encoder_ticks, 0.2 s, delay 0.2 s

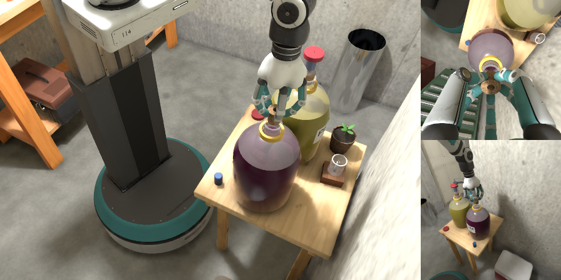R joints -12 27 112 -10 39 30, 563 77 363, 8 -9 -99, 98 -19 9, 32, tips 0 -24 146, 23 -8 147, 14 19 146, -15 20 147, -23 -7 146. Torso joints 866. Base. Camera 863 -427 964, -45 43 -78, 70 71 -1
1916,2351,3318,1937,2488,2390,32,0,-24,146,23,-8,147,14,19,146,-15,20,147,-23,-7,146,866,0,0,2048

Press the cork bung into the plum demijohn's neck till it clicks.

1920,2363,3314,1951,2486,2375,18,0,-17,143,11,-5,142,9,11,142,-8,10,142,-13,-3,142,866,0,0,2048
